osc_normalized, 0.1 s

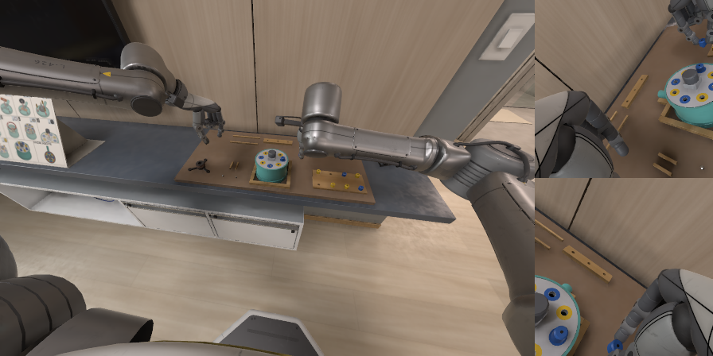R 627 -28 118, 2 0 -100, 100 -3 2, 3, tips 16 36 135, 18 62 136, 7 48 72, -11 45 63. L 596 260 169, 0 0 -100, -85 52 0, 19, tips 14 -26 134, 16 -75 135, 7 -47 80, -11 -43 72. Base. Head 9 45. Camera 135 14 481, 69 11 -71, 15 -99 0

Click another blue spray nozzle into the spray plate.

[-0.008, 0.135, 0.063, 0.000, 0.000, 0.000, 1.00, 0.006, 0.014, -0.006, 0.000, -0.012, -0.002, 0.000, 0.000, -0.007, 0.000, 0.000, 0.000, -0.001, 0.002, 0.000, 0.000, 0.000, 0.000, 0.64, 0.000, 0.000, 0.000, 0.000, 0.000, 0.000, 0.000, 0.000, 0.000, 0.000, 0.000, 0.000, 0.000, 0.000, 0.000, 0.000, 0.000]
